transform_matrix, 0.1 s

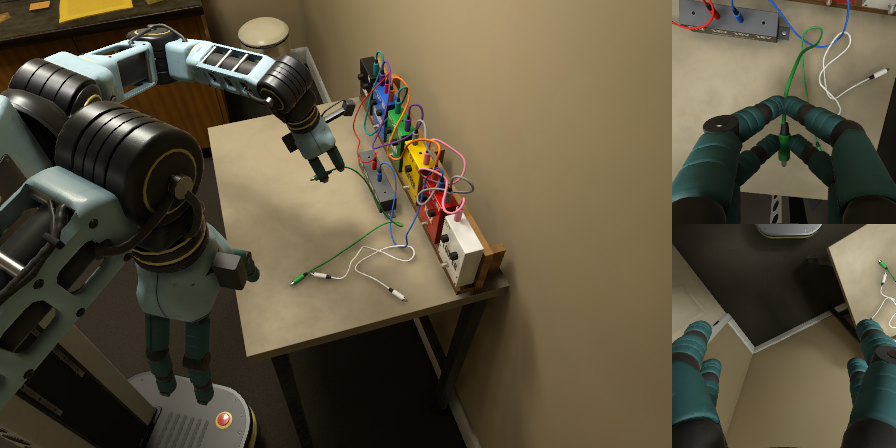R 410 -31 445, 0 0 -100, 0 100 0, 112, tips 19 -66 131, 19 66 131, -19 66 131, -19 -66 131. L 406 431 205, 25 16 -96, 57 -82 1, 0, tips 19 5 131, 19 -5 132, -19 -10 130, -19 11 130. Base. Camera 601 -224 888, -17 60 -78, 97 23 -4
right matrix: -1.000 0.000 -0.002 0.410 0.000 1.000 -0.001 -0.031 0.002 -0.001 -1.000 0.445; gripper: 0.112; thumb: 0.019 -0.066 0.131; index: 0.019 0.066 0.131; middle: -0.019 0.066 0.131; ring: -0.019 -0.066 0.131
left matrix: 0.781 0.574 0.245 0.406 0.552 -0.819 0.158 0.431 0.291 0.012 -0.957 0.205; gripper: 0.000; thumb: 0.019 0.005 0.131; index: 0.019 -0.005 0.132; middle: -0.019 -0.010 0.130; ring: -0.019 0.011 0.130
base: 0.000 0.000 0.000

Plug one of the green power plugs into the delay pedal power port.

right matrix: -1.000 0.000 -0.002 0.411 0.000 1.000 -0.001 -0.031 0.002 -0.001 -1.000 0.445
left matrix: 0.781 0.465 0.417 0.418 0.411 -0.885 0.218 0.483 0.471 0.001 -0.882 0.224; thumb: 0.019 -0.010 0.123; index: 0.019 0.020 0.116; middle: -0.019 0.010 0.119; ring: -0.019 -0.010 0.119
